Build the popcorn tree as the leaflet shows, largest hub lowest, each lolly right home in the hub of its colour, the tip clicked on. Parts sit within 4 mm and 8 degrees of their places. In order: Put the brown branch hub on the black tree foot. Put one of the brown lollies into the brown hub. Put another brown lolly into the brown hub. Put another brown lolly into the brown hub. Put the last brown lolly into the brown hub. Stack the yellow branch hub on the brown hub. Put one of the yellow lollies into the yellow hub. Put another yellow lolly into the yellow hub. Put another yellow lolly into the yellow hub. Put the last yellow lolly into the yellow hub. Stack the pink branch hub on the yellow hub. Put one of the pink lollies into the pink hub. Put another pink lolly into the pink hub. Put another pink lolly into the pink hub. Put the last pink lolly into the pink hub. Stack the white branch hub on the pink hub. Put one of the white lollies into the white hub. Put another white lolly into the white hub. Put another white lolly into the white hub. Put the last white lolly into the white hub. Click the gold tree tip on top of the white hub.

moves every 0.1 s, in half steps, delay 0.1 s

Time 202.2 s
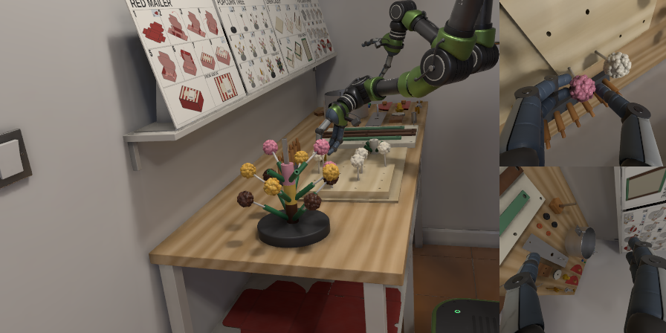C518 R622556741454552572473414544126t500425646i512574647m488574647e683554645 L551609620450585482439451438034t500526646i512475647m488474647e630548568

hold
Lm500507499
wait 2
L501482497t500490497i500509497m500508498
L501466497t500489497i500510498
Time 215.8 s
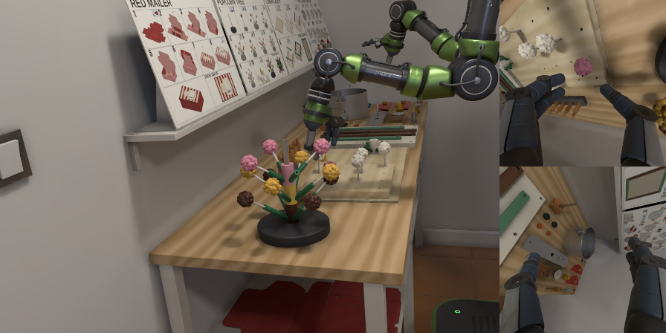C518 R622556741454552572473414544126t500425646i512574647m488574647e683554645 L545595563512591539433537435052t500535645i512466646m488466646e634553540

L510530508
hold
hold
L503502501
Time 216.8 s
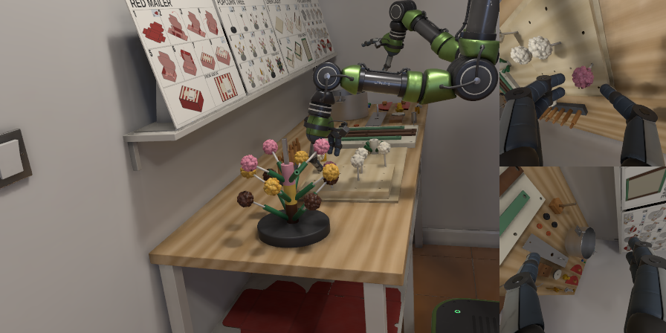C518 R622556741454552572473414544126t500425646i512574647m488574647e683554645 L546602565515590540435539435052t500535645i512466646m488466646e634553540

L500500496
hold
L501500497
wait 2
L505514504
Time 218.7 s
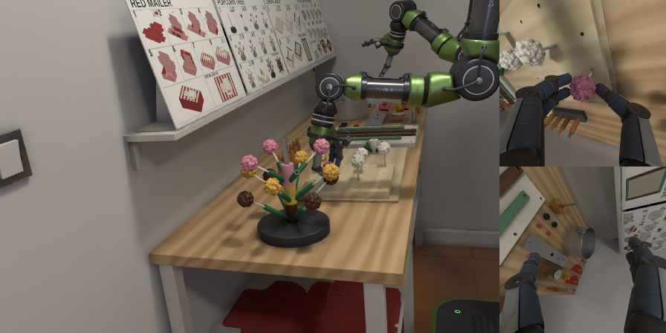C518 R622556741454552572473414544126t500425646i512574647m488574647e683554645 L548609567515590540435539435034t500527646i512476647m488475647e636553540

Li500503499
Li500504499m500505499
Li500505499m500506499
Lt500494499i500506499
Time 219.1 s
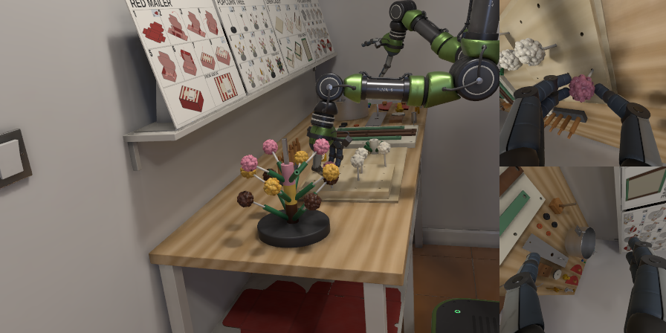C518 R622556741454552572473414544126t500425646i512574647m488574647e683554645 L548609567515590540435539435033t500525645i512475647m488475647e636553540

Lm500506498
Lt500493498
hold
hold
L502482499t500491497i500507498m500508498
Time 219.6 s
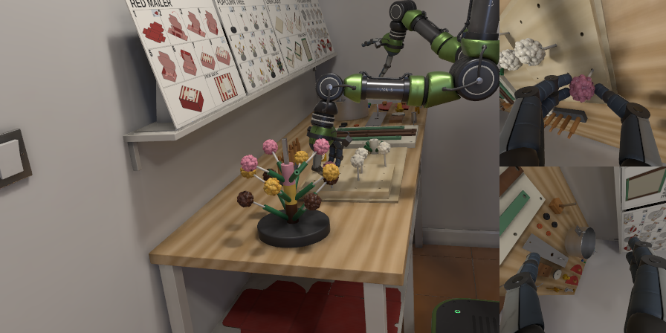C518 R622556741454552572473414544126t500425646i512574647m488574647e683554645 L548609567515590540435539435032t500524645i512476647m488475646e636553540

L502466499t500490497i500508498m500509498
L502450499
L502442499
L502444499t500490497i500509497
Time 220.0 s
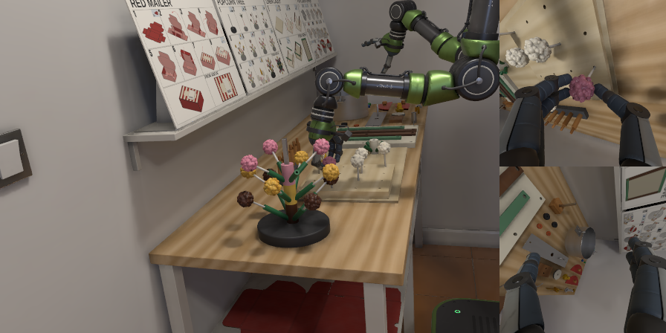C518 R622556741454552572473414544126t500425646i512574647m488574647e683554645 L548604567515591540435539435031t500524645i512476647m488476646e636553540

L502452499
L502466499t500489497m500510498
hold
hold
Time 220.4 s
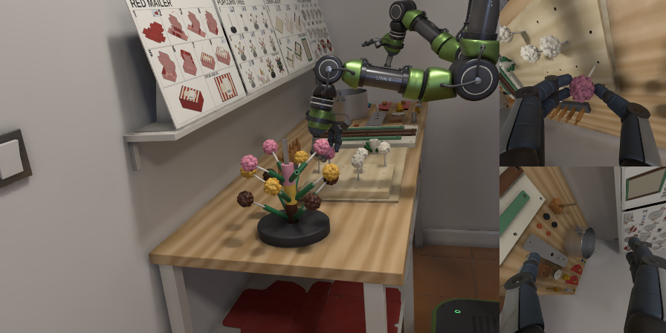C518 R622556741454552572473414544126t500425646i512574647m488574647e683554645 L548597567515591540435539435031t500524645i512477646m488476647e635553540

hold
hold
L496480486505500504500
L486460471511502510500
L473432451521502518500
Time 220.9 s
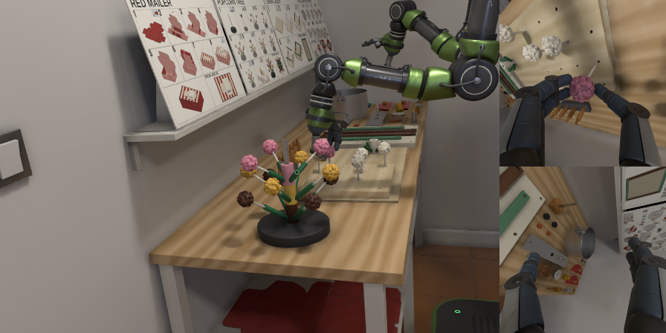C518 R622556741454552572473414544126t500425646i512574647m488574647e683554645 L548596567515590540434539435031t500524645i512477646m488476647e635553540

L463410436529502522500
L459396422533504526500
L457388411537504528500
L457392397537506531500
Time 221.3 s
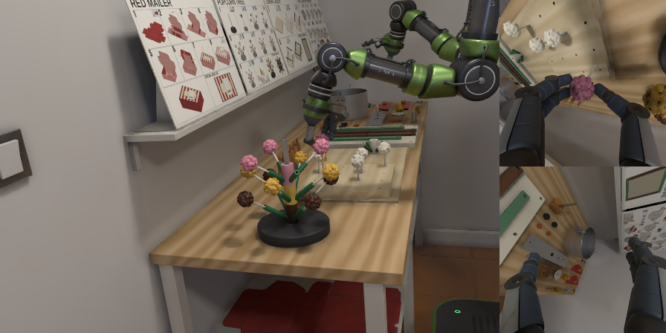C518 R622556741454552572473414544126t500425646i512574647m488574647e683554645 L543585559507586551430541441031t500524645i512477646m488476647e634553538

L461400385537508531500
L468416369534508530500
L475432359535506528500
L483454349535504525500
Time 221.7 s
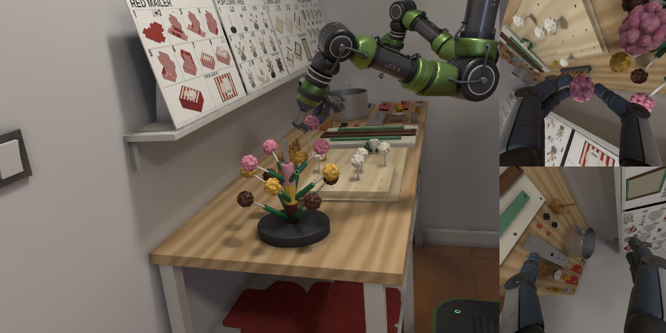C518 R622556741454552572473414544126t500425646i512574647m488574647e683554645 L536569543496574567422539452031t500524645i512477646m488476647e630552533

L489474343536500522500
L494498340536496515500
L497516340537492509500
L498530342539488501500
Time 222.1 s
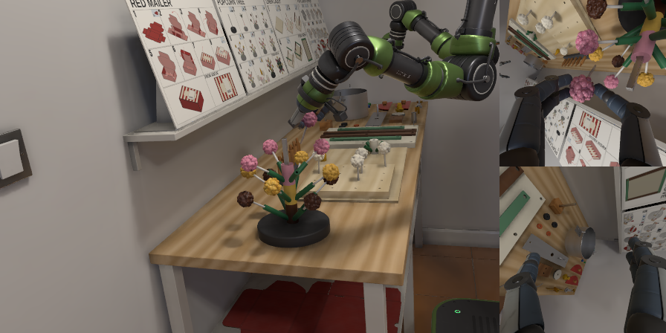C518 R622556741454552572473414544126t500425646i512574647m488574647e683554645 L533564520489560580417538460030t500524645i512477646m488476647e624550524

L497538345540486496500
L495542360538484489500
L494542380535486487500
L490542426526488488500
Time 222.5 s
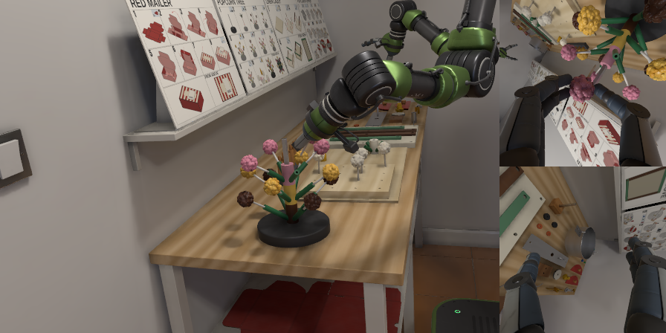C518 R622555741454552572473414544126t500425646i512574647m488574647e683554645 L532569497485542590419547464031t500524645i512477646m488476647e618545511

L488540467
L489530498507496496500
L494520509
hold
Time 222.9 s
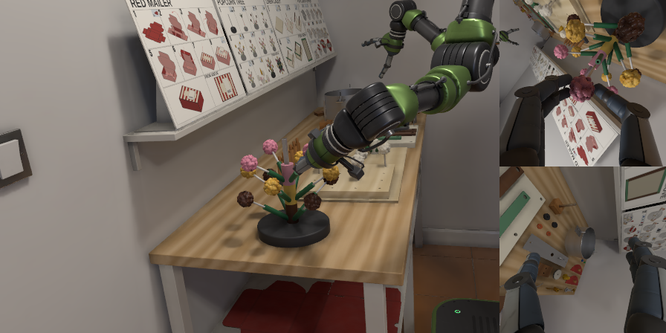C518 R622555740454551573473414544126t500425646i512574647m488574647e683554645 L530575488482532593424555467031t500524645i512477646m488476647e614541503

hold
hold
hold
hold
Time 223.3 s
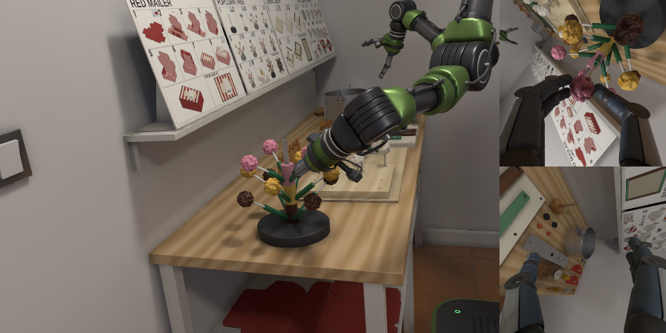C518 R622556741454552572473414544126t500425646i512574647m488574647e683554645 L529576489482532593424556466031t500524645i512477646m488476647e614541504

hold
hold
hold
L504496502
hold
L504496502
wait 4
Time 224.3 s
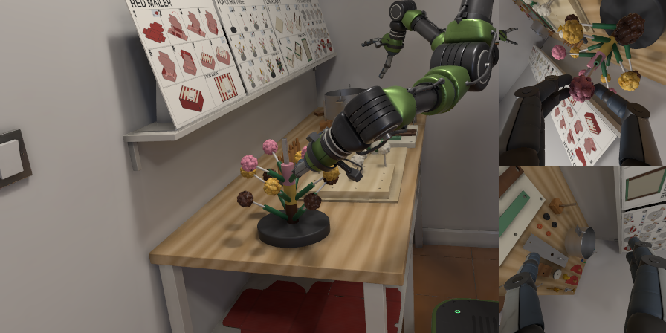C518 R622555741454552573473414544126t500425646i512574647m488574647e683554645 L529576489482532593424556466031t500524645i512477646m488476647e614541504

hold
L500502504502502499500
L499506506503502501500
L497508507
L499506506
L500502507
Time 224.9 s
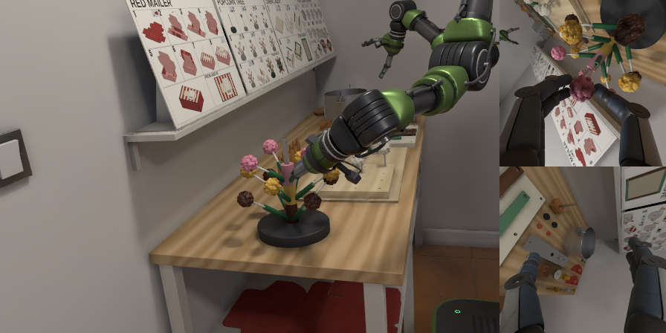C518 R622555741454552573473414544126t500425646i512574647m488574647e683554645 L529577490483531594424556468031t500524645i512477646m488476647e613541503

L502500506
hold
hold
hold
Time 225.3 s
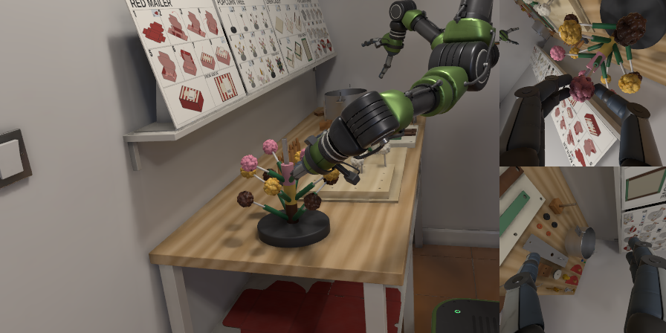C518 R622555741454552573473414544126t500425646i512574647m488574647e683554645 L528577490483531594424556468031t500524645i512477646m488476647e613541504

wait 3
L501498502
hold
L500500504
hold
L500500504
L500500504
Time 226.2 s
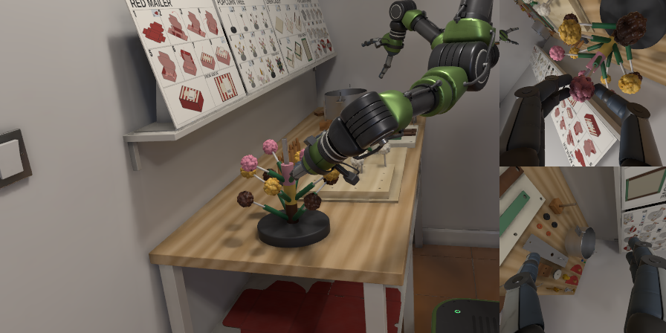C518 R622555741454552573473414544126t500425646i512574647m488574647e683554645 L528578491483531594424556468031t500524645i512477646m488476647e613541504

L502502506
L502502506
Lt500490497i500508498m500510497
hold
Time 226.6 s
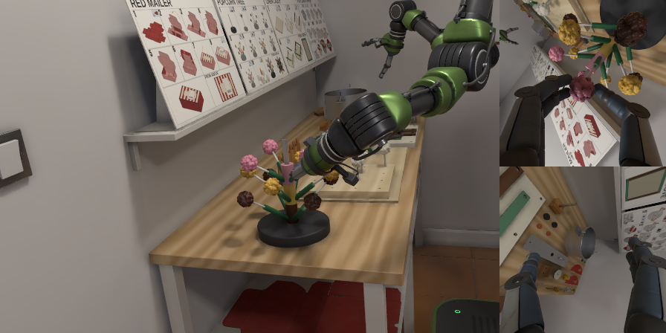C518 R622555741454552573473414544126t500425646i512574647m488574647e683554645 L528578492483531594424556468031t500524645i512477646m488476647e613541504

hold
L500504507
L496512517
L494518523
L493518526
